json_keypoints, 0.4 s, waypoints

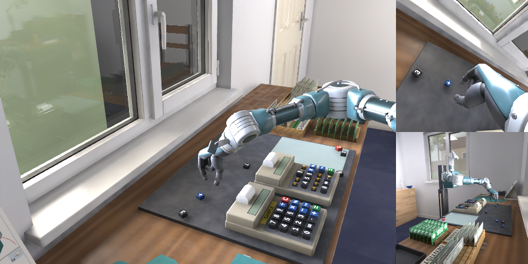R 633 -146 833, -1 0 -100, 96 -27 -1, 17, tips 15 24 124, 15 69 126, 6 44 74, -10 40 66, -22 40 59. Base. Camera 224 684 1413, 43 -80 -42, -88 -47 -1
{"arm": {"points": [634.7, -145.1, 953.0, 615.4, -140.5, 833.2, 651.2, -150.6, 832.8], "thumb": [15.1, 24.3, 124.3], "index": [15.5, 69.3, 125.7], "middle": [6.2, 43.9, 73.9], "ring": [-9.9, 39.9, 65.8], "little": [-21.8, 39.5, 59.2]}, "base": [0.0, 0.0, 0.000]}

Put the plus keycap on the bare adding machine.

{"arm": {"points": [661.5, -128.5, 919.0, 643.2, -123.0, 799.2, 677.9, -134.4, 798.9], "thumb": [15.3, 24.4, 124.3], "index": [15.4, 69.0, 125.7], "middle": [6.1, 44.0, 74.1], "ring": [-9.9, 39.7, 65.3], "little": [-21.5, 39.4, 58.4]}, "base": [-0.1, -0.3, 0.000]}
